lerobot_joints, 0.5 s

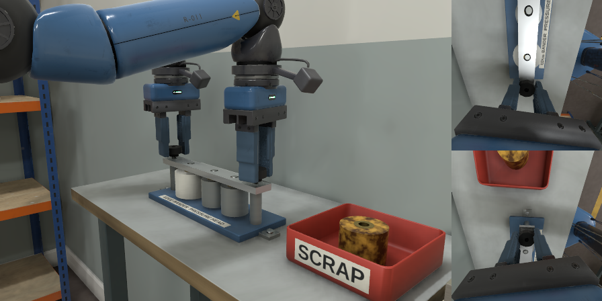R joints 15 5 98 0 -104 -112, 455 -314 94, 0 0 -100, -99 -12 0, 30. L joints -38 25 71 0 -96 112, 480 -92 94, 0 0 -100, -96 27 0, 30. Torso joints 791. Base. Camera 30 -657 239, 71 67 -21, 69 -73 -1
{"right_j1.pos": 14.6, "right_j2.pos": 5.4, "right_j3.pos": 98.4, "right_j4.pos": -0.1, "right_j5.pos": -103.9, "right_j6.pos": -111.6, "right_grip.pos": 32, "left_j1.pos": -37.6, "left_j2.pos": 24.8, "left_j3.pos": 71.0, "left_j4.pos": 0.1, "left_j5.pos": -95.9, "left_j6.pos": 112.0, "left_grip.pos": 32, "t1.pos": 791.0, "forward.pos": 0.0, "left.pos": 0.0, "turn_left.pos": 0.0}

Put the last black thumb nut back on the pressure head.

{"right_j1.pos": 14.7, "right_j2.pos": 5.2, "right_j3.pos": 98.2, "right_j4.pos": -0.1, "right_j5.pos": -103.4, "right_j6.pos": -52.0, "right_grip.pos": 0, "left_j1.pos": -37.5, "left_j2.pos": 24.3, "left_j3.pos": 71.5, "left_j4.pos": 0.0, "left_j5.pos": -95.8, "left_j6.pos": 52.3, "left_grip.pos": 0, "t1.pos": 790.7, "forward.pos": 0.0, "left.pos": 0.1, "turn_left.pos": 0.0}
